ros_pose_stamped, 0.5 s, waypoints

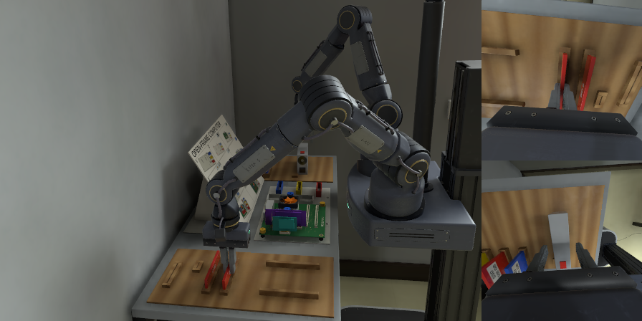R 334 -405 117, 0 0 -100, -100 -2 0, 56. L 486 374 29, 0 0 -100, 100 -2 0, 6. Base. Camera 257 1326 679, 18 -92 -35, -98 -17 -5
right_pose: {position: {x: 0.3338, y: -0.4046, z: 0.1167}, orientation: {x: -0.714, y: 0.700, z: 0.001, w: 0.000}}
right_gripper: {position: 0.0557}
left_pose: {position: {x: 0.4864, y: 0.3740, z: 0.0285}, orientation: {x: 0.714, y: 0.701, z: -0.002, w: 0.001}}
left_gripper: {position: 0.0057}
base: {forward: 0.0000, left: 0.0000, turn_left: 0.000}

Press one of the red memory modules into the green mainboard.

right_pose: {position: {x: 0.3339, y: -0.4046, z: 0.1167}, orientation: {x: -0.714, y: 0.700, z: 0.001, w: 0.000}}
left_pose: {position: {x: 0.4823, y: 0.3665, z: 0.0706}, orientation: {x: 0.714, y: 0.700, z: -0.001, w: 0.002}}
left_gripper: {position: 0.0001}
